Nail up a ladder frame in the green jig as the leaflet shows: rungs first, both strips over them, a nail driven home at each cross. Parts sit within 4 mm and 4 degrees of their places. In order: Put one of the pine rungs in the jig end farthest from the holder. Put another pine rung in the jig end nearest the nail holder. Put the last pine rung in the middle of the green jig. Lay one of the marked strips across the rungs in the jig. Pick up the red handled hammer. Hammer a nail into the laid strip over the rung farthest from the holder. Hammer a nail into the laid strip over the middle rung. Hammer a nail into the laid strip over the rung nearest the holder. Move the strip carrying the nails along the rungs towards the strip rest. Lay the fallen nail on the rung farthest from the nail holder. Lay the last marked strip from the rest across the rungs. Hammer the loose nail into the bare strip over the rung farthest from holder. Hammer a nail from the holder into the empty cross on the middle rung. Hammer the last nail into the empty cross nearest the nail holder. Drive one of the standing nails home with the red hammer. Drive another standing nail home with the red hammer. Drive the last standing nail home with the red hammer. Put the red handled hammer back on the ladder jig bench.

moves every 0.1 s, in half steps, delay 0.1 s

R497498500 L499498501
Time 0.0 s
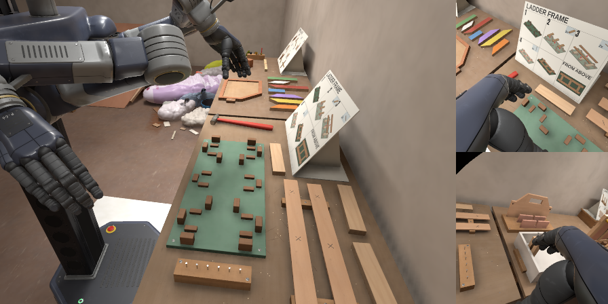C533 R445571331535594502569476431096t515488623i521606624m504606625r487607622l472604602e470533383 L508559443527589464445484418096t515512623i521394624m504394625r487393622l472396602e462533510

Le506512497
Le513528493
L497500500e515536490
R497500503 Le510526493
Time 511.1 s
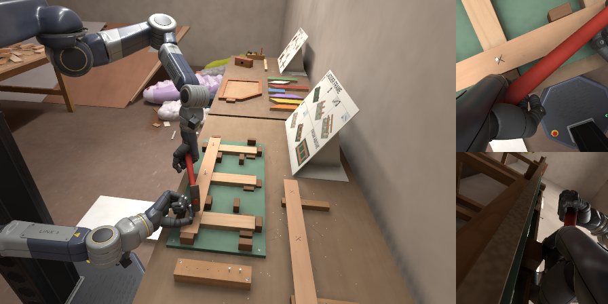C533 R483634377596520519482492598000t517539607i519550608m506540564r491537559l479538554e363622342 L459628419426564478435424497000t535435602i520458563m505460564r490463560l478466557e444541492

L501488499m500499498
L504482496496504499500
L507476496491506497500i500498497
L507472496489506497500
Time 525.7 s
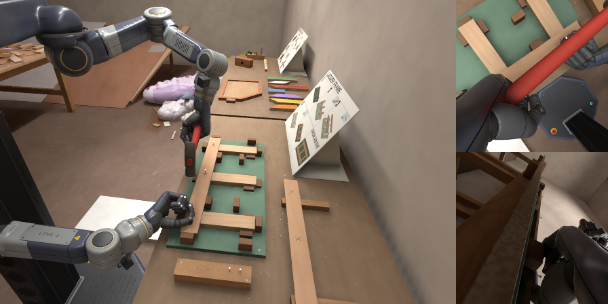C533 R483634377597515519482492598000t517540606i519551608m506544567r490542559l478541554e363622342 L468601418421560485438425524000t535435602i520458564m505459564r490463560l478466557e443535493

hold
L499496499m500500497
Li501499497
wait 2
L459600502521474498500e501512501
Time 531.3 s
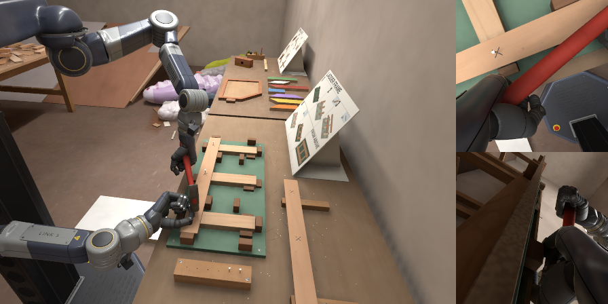C533 R483634377597515519482492598000t517540606i519551608m506544567r490542559l478541554e363622342 L456632419426564480437423489000t535435602i520458563m505460563r490464559l478466558e447538488

Rt502504498 L563322489452540498500l500493489e469482526
L530400492470524499500
Rt501504498 L506472497
hold
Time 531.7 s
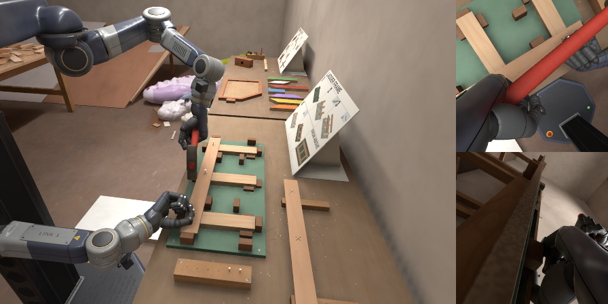C533 R483634377597515519482492598000t518540606i520551608m506544567r490541560l479540555e363622342 L466605418422559480438425522000t535435602i520458564m505460564r490463560l478466557e441535494

Ll500493490
hold
L499496499
L503490500498502496500r499493493
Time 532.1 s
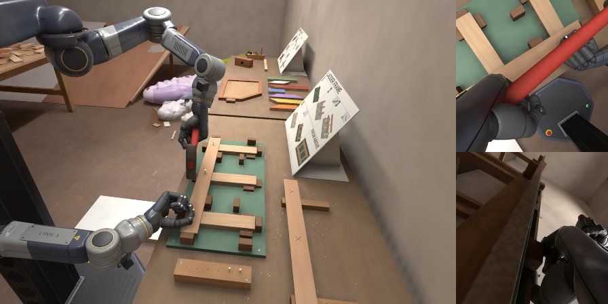C533 R483634377597515519482492598000t518540606i520551608m506544567r490541560l479540555e363622342 L466605418421558480439424523000t535435602i520458564m505460564r490463560l478466557e442535494

L507482501503506491500i501499497
L510480501505506491500m500498499
L508482500504506493500
L506486500e501506501
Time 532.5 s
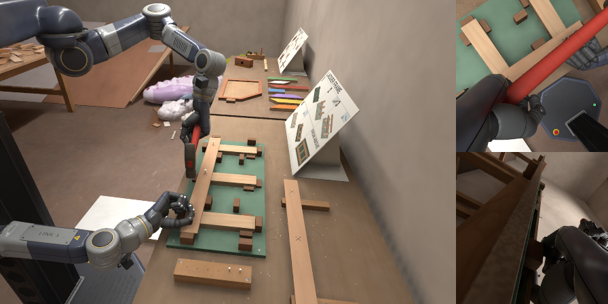C533 R483634377597515519482492598000t518540606i520551608m506544567r490541560l479540555e363622342 L468602418423562486436426521000t535435602i521458564m505460564r490463560l478466557e442533492

L503492500497502497500m500499498
hold
Lr500493492
hold
hold
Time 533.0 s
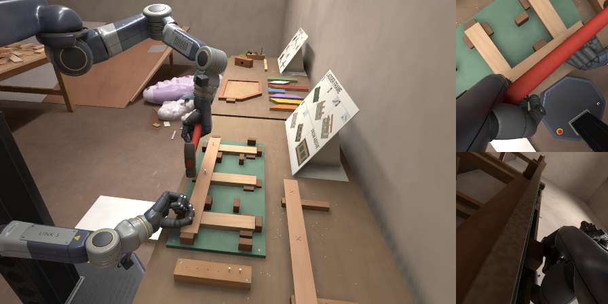C533 R483634377597515519482492598000t518540606i520551608m506544567r490541560l479540555e363621342 L468601419423563488436426522000t535435602i521458564m505459564r490463560l478466557e443533492

L455596501518472501500e501512501
L412694502540446502500i500499497e518532490
L425654503530458501500m500499498e522528483
L508470497490508496500
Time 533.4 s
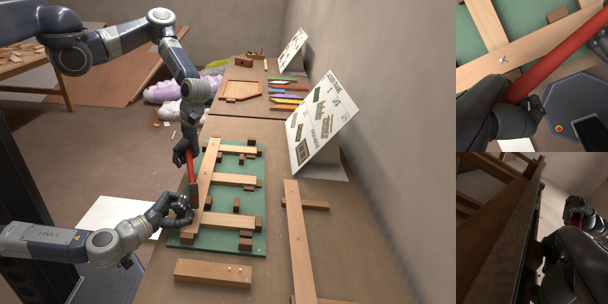C533 R483634377597515519482492598000t517540606i520551608m506544568r490541560l479540555e363622342 L457626419425564481436423492000t535435602i521458563m505460564r491463560l478466557e445536490

L574330498463546495500i500498497r499493493
L572332494463546495500e485478510
L530418498480524498500e496488502
Li499498497
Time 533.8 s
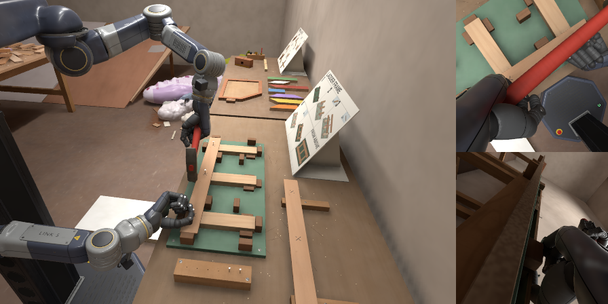C533 R483633377597515519482492598000t517540606i520551608m506544568r490541560l479540555e363622342 L468602418423563487436426521000t535435602i521458563m505460564r490463560l478466557e443533492

hold
hold
L497498497492498500500i500499497
L498500496490498502500
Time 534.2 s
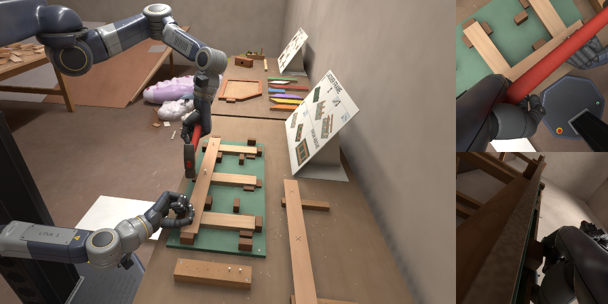C533 R483633377597515519482492598000t517540606i520551608m506544568r490541560l479540555e363622342 L468601418423562488437426522000t535435602i520458564m505460564r490463560l478466557e443533491

L498502496490498502500
L497502497492500500500r499493492
L499500499493500499500
hold
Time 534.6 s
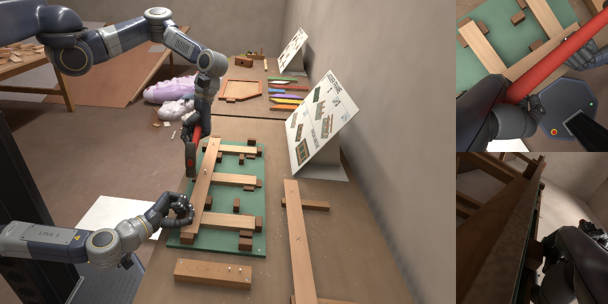C533 R483633377597515519482492598000t517540606i520551608m506544568r490541560l479540555e363622342 L468602418422560484438425524000t535435602i520458564m505460564r490463560l478466557e443535492

L499496499i501499496
hold
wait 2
L458602504523474499500l500493491e501510501
L417704509547448500500e521526484
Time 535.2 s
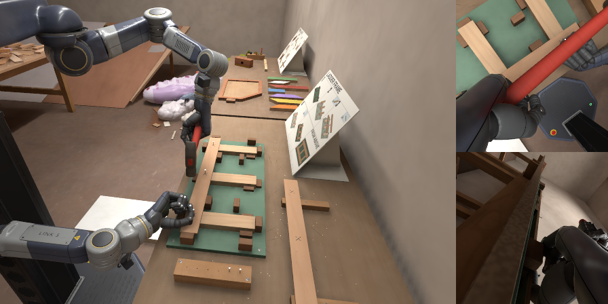C533 R483633377597515519482492598000t517540606i520551608m506544568r490541560l479540555e363622342 L468602418422560484438425524000t535435602i521458564m505460564r490463560l478466557e443535493

L432644507531464499500e519522483
L515450495484512496500i500499497e486488512
L573318493456546497500m500499498l500493490e474474522
L563340489460540495500i499499497
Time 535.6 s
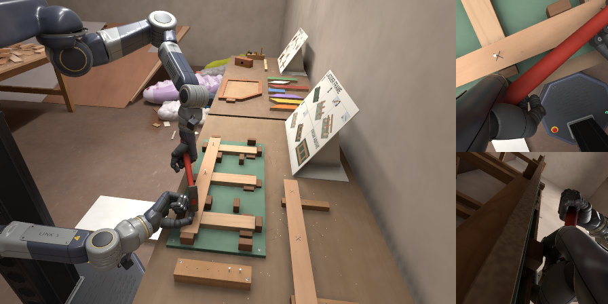C533 R483633377597515519482492598000t517540606i520551608m506544568r490541560l479540555e363622342 L459622419424562480437423501000t535435602i521458564m505460564r490463560l478466558e444537492

L521432495482518496500
hold
L499494499
L497502500497498500500
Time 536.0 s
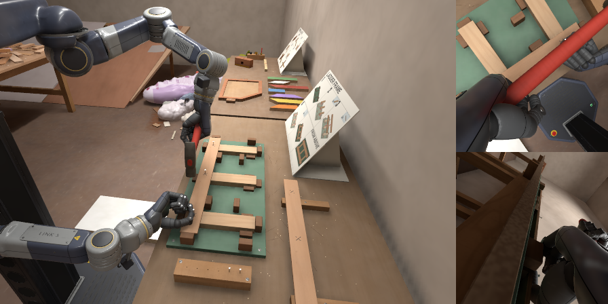C533 R483633377597515519482492598000t517540606i520551608m506544568r490541560l479540555e363622342 L468602418422560484438426524000t535435602i520458564m505460564r490463560l478466557e443535493

L466580504516480501500e501510501
L425678509540454502500e517524488
L425666509538458501500e525528480
L499492499496502499500e494500506
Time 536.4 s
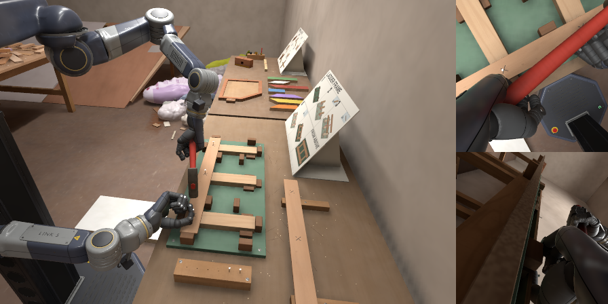C533 R483633377597515519482492598000t517540606i520551608m506544568r490541560l479540555e363622342 L460622419424562481437422501000t535435602i520458564m505460564r490463560l478466557e445537491

L569332494459542497500r499493493e474476522
L570326490457544495500i501499497l500493490e483478512
L530416495477522498500
L504480498
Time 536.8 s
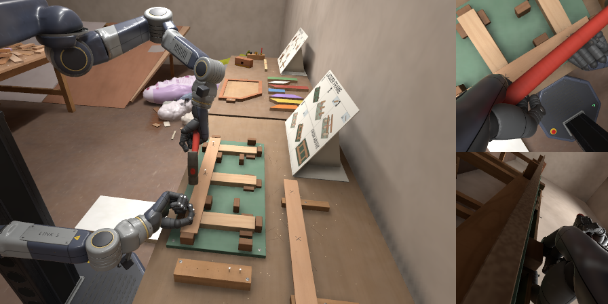C533 R483633377597515519482492598000t517540606i520551608m506544568r490541560l479540555e363622342 L467604418422560483438425522000t535435602i520458564m505460564r490463560l478466557e443535492

L499496499
hold
L483534500506490497500i500499496
L448626505527468498500e504512498
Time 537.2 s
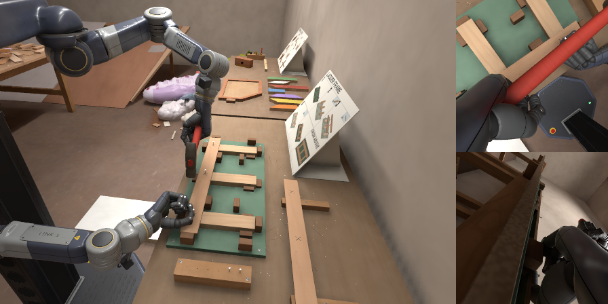C533 R483633377597515519482492598000t517540606i520551608m506544568r490541560l479540555e363622342 L468602418421559484439424524000t535435602i521458564m505460564r490463560l478466557e443535492

L417700509545448499500e526528478
L452600504521474498500e514514488
L532410492474522495500i500498497e476484522
L576314493455546495500m500498499e471476525
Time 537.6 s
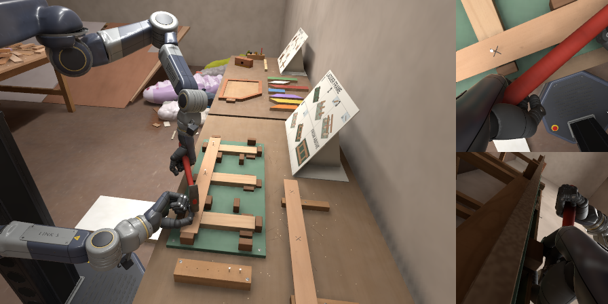C533 R483633377597515519482492598000t517540606i520551608m506544568r490541560l479540555e363622342 L457629419425563478437423494000t535435602i521458563m505460564r490463560l478466557e446538490

L555358492463534495500
L515446495483514498500
Lm500499498
L499496499l499493490
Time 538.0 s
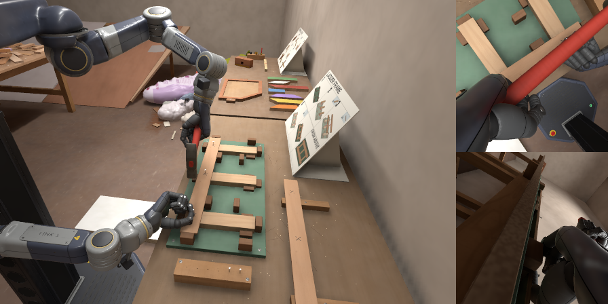C533 R483633377597515519482492598000t517540606i520551608m506544568r490541560l479540555e363622342 L467603418422560483438425524000t535435602i521458564m505459564r490463560l478466557e442535493

L493512502501496499500
L459596505523476499500e504510498
L421684507544454500500e525522480
L434650506534464499500l500493490e526522478
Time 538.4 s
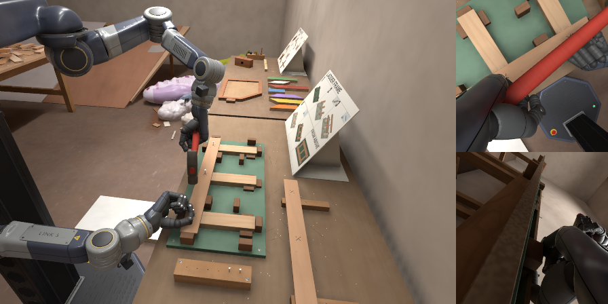C533 R483633377597515519482492598000t517540606i520551608m506544568r490541560l479540555e363622342 L464612419423561482437424512000t535435602i521458564m505460564r490463560l477466557e443536492

L508474497491506497500e490498510
L569332494460542498500e472474523
L566334491459544497500e483478512
L528418494477522498500e492498509
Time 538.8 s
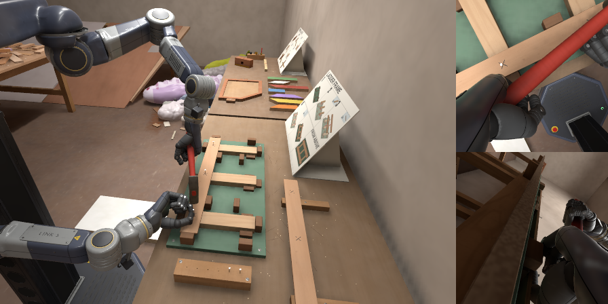C533 R483633377597515519482492598000t517540606i520551608m506544568r490541560l479540555e363622342 L464614419423561482437423511000t535435602i521458564m505459564r490463560l478466557e443536492

Le499508504
L499496499
L499496499496500499500
Ll500493490
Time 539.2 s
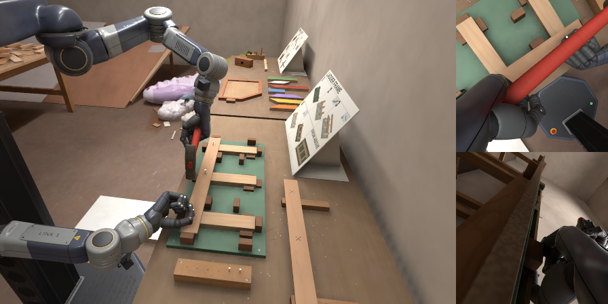C533 R483633377597515519482492598000t517540606i520551608m506544568r490541560l479540555e363621342 L467604418421559484439425523000t535435602i521458564m505459564r490463560l478466557e443535492

Li500499497m500500498
hold
L479550502510486498500e497504503
L442642506532462498500e510512493
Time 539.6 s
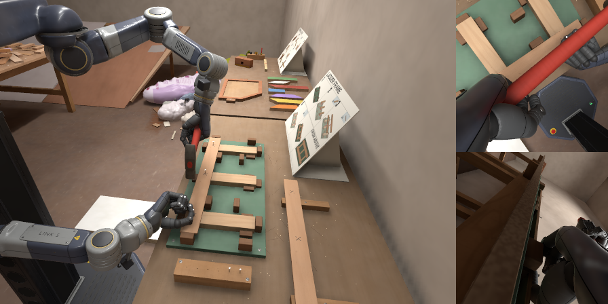C533 R483633377597515519482492598000t517540606i520551608m506544568r490541560l479540555e363621342 L467605418421560484438424522000t535435602i520458564m505460564r490463560l478466557e443535492

L415696508545450499500e532528472
L460578501517480497500r500493492e512510490
L541400495474524495500i501499497m500499498e472482526
L579314493456548497500l501493490e471474525
